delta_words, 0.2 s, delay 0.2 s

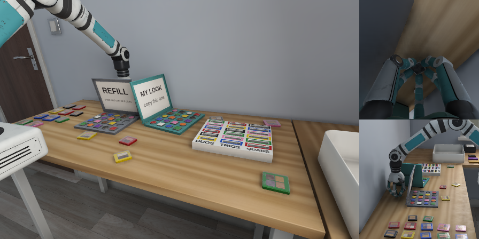R -288 296 951, 0 100 0, 73 0 68, 28, tips 0 -23 147, 20 -7 146, 12 17 146, -12 17 146, -20 -7 147. Base. Camera 333, -2 38 92, 100 4 0

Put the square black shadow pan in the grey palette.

R left 86 up 14 away 65 tipaway 1 ccw 4 close 15t500505498i495502497m497496498r503495498l507502497 B500500500
